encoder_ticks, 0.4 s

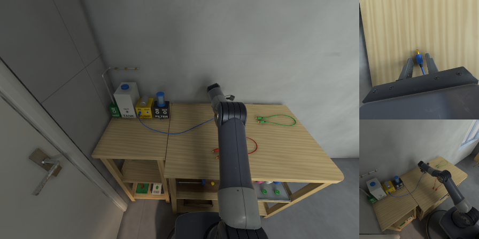R joints 1 72 30 -26 75 85, 735 -105 25, 7 -43 -90, -98 -18 1, 34. Torso joints 468. Base. Camera 24 157 658, 72 3 -69, 4 -100 0
2057,2862,2394,1749,2900,3016,34,468,0,0,2048

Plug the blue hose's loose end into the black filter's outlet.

2057,2870,2401,1748,2887,3022,34,468,0,0,2048
